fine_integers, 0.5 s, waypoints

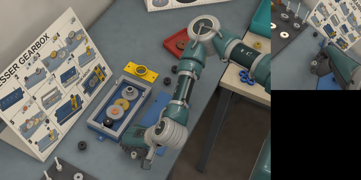R 439 28 17, 1 0 -100, 100 0 1, 19, tips 15 23 124, 15 70 125, 6 43 74, -10 40 66, -21 39 59. Base. Camera 171 486 1043, 30 -53 -79, -87 -50 0
43906,2799,1742,22176,22149,47,1869,1506,2281,12431,1519,6956,12547,618,4345,7382,-981,3995,6589,-2147,3883,5942,0,0,0

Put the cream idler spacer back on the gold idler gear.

43909,2800,1760,22176,22149,45,948,1537,3048,12244,1559,6040,12351,621,4345,7242,-978,4064,6446,-2153,3909,5803,3,-1,4
